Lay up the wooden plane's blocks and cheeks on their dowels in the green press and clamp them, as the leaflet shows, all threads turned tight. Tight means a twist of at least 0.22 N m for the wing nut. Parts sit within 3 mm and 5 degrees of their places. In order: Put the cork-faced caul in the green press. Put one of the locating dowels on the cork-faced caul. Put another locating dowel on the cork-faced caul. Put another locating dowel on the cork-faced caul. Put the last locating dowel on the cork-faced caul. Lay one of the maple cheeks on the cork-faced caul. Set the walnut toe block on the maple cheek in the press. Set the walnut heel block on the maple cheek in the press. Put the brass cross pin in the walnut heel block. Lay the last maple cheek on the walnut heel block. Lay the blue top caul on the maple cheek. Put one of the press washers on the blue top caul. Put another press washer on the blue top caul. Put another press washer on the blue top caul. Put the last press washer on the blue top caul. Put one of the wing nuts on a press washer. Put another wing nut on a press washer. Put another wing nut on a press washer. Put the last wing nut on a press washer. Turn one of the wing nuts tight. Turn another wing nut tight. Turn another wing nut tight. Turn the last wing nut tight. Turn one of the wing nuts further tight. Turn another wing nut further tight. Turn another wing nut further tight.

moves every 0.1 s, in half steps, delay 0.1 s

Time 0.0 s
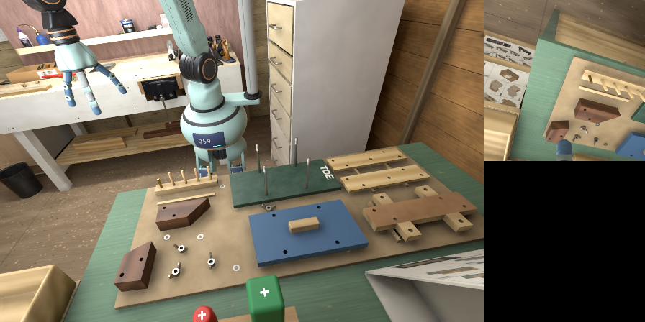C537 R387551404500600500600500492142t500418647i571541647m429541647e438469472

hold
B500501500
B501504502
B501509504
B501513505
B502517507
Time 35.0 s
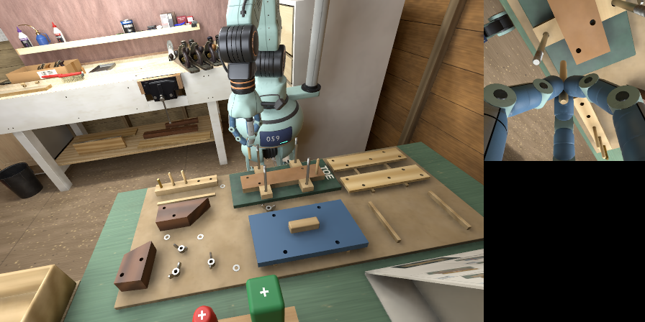C537 R497585385499600500426499432003t500490645i507504646m491505646e515472453

R614500500
R611500500
R610506498
R590528498
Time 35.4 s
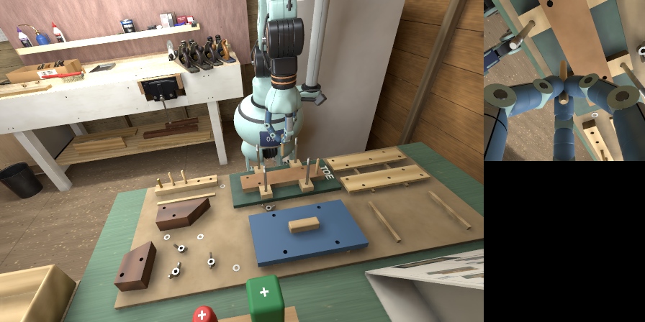C537 R522586385499600500426499432003t500490645i507504646m491505646e521471455

R570548499
R540554499
R513550500
R500530500
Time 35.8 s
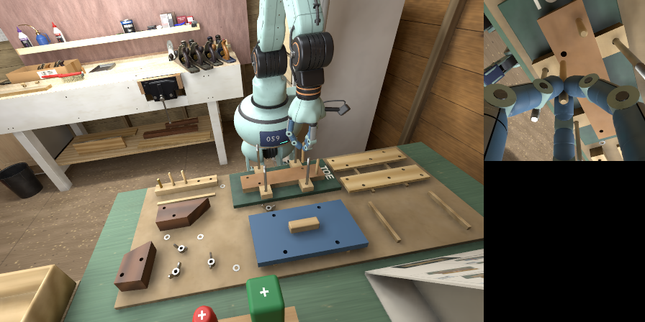C537 R532596385499600500426499432003t500490645i507504646m491505646e524474448

R498510501
hold
R500500500
hold
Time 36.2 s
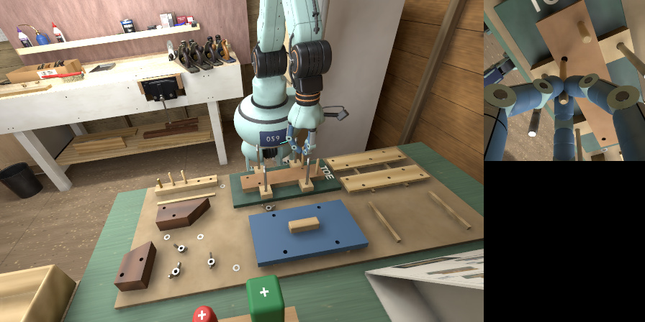C537 R532598385500600500426500432003t500490645i507504646m491505646e524475447

R502504499
R503508498498500501500
R502510499
R501510502498500501500
R500508500
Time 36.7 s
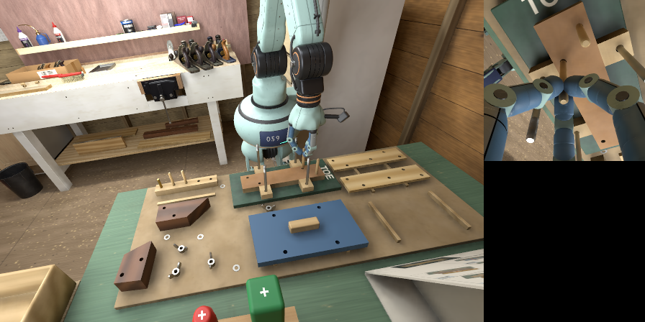C537 R532599384499600499426499432003t500490645i507504646m491505646e524475446

R500508500
hold
R500502500
hold
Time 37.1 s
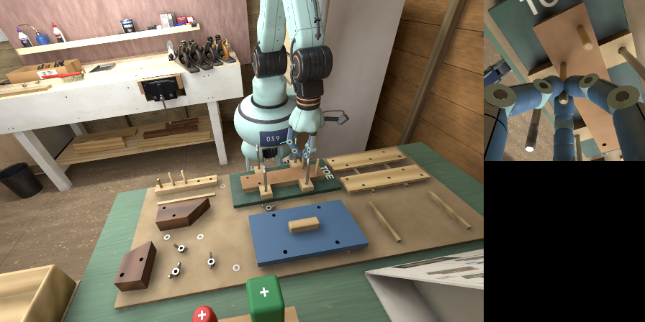C537 R532601385499600499426498432003t500490645i507504646m491505646e524476445

hold
R500506500i492494495m510494494
R500514500
R500516500
R500514500
